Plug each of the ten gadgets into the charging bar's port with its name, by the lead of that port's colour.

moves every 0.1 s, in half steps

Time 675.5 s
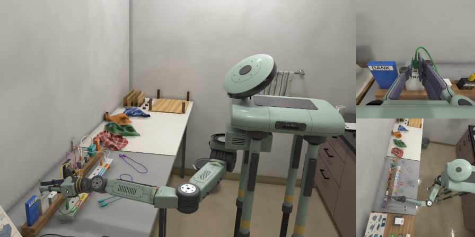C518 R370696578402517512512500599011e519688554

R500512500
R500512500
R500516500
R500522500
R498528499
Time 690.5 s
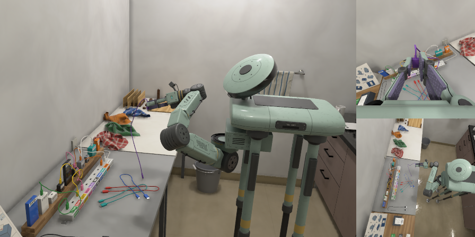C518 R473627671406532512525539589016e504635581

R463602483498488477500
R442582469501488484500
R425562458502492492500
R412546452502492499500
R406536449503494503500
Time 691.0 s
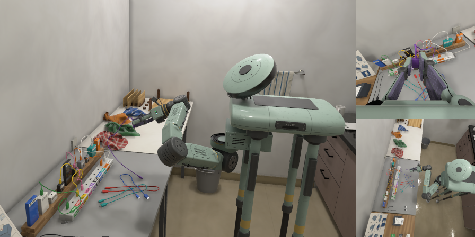C518 R453650661410544503520535591016e502648574

R406532449504494507500
R406532449505496512500
R406534449505498512500
R408542449504500514500
R414552451504500514500
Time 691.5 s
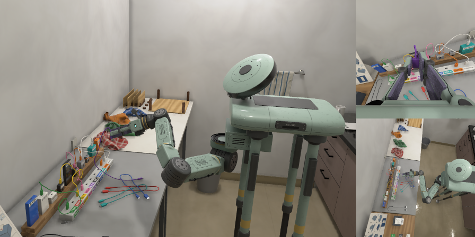C518 R431659649407536502515533593016e507665564

R428570459506500514500
R443586467508500515500
R459596476508502515500
R471602484507504512500
R488568492506502508500
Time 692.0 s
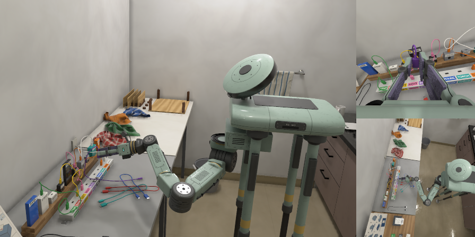C518 R416685640403524505512528595016e513690558

R497530497
R500504500
hold
hold
hold
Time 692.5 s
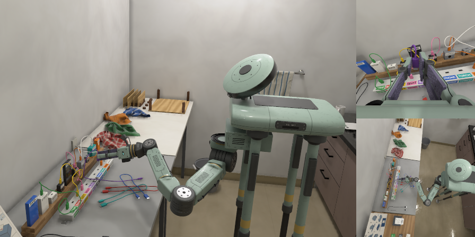C518 R416686640403523506512527596016e514694558

hold
R500498500
hold
hold
hold
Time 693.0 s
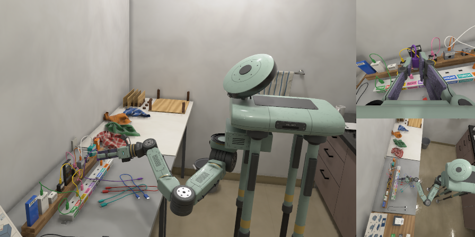C518 R416686640403523505512527596016e514693558

Re501474496
Re505442489
Re507430490
Re508426492
Re510420494
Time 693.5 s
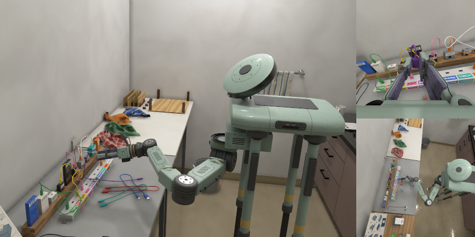C518 R416686640403523505512527596016e515680556

Re508420500
Re510422503
Re509434505
hold
hold
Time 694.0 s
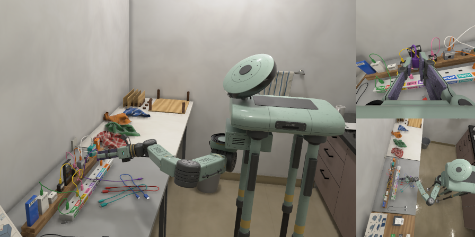C518 R416686640403523506512527596016e517663557

hold
R493546496506502502500
R488592492515502504500
R490608493526502505500
R490600497531500502500
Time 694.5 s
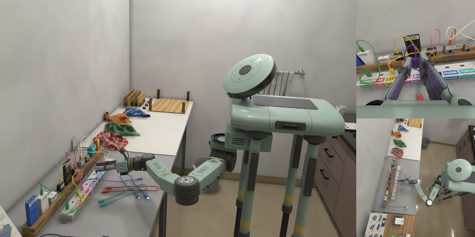C518 R414704639402520510512514598016e518680555

R472580503527500499500
R453558505521500498500
R440534506513500499500
R440514508506500500500
R463502506
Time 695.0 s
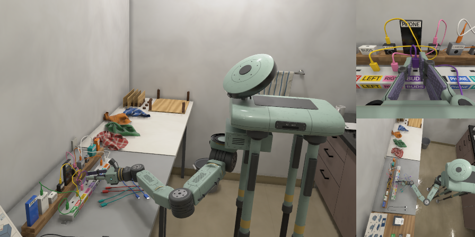C518 R402715640402519512512500599016e514697559

hold
hold
R501498498
hold
hold
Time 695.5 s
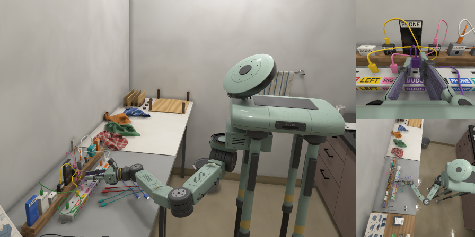C518 R401715641403519512512500599016e513696560

hold
hold
hold
hold
hold
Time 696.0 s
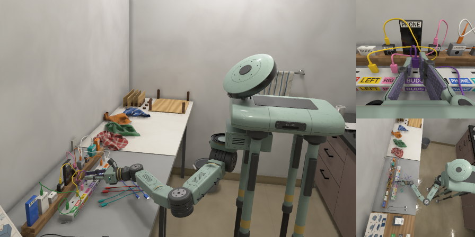C518 R401715641403519512512500599016e513696560

hold
hold
R499506502
R498514501
R498516501
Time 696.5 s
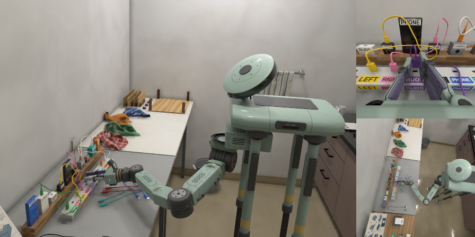C518 R400717641403519512512500599016e512697560

R500512500
R500512500
R500512500
R500516500
R500522500
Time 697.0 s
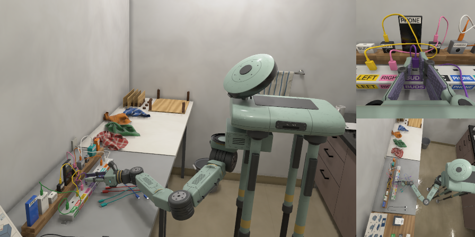C518 R401718641402517512512500599016e513700560

hold
R498522499
hold
hold
R498514499
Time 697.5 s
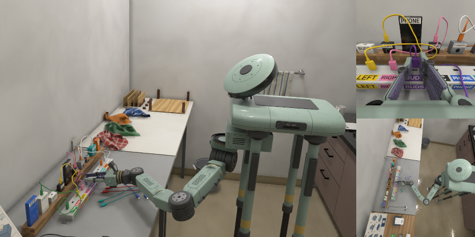C518 R401718641402516512512500599016e513701560

R498506499
R498500499
R500492500
R500486500
R498482499
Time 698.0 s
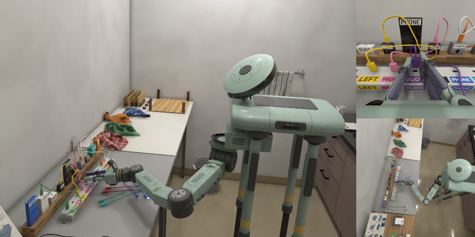C518 R401716641403519512512500599016e513697560

R500488500
hold
R500500500
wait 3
R501506498
R502512499
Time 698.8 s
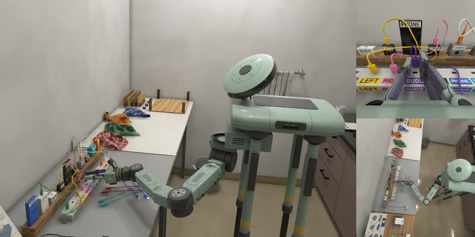C518 R401715641403519512512500599016e512697560

R502514499
R500514500
R500512500
R500512500
R500514500
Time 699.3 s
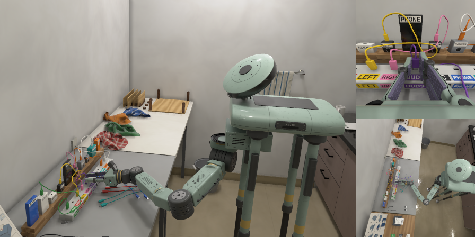C518 R401718641402518512512500599016e513699560

R500516500
R500516500
R500514500
hold
hold
R500518500
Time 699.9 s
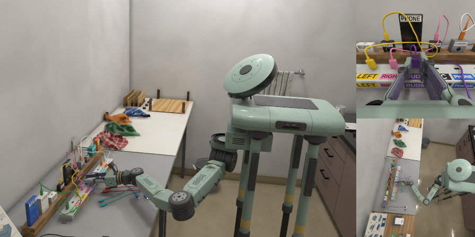C518 R401719640402517512512500599016e514701560

R500522500
hold
hold
hold
R499506502
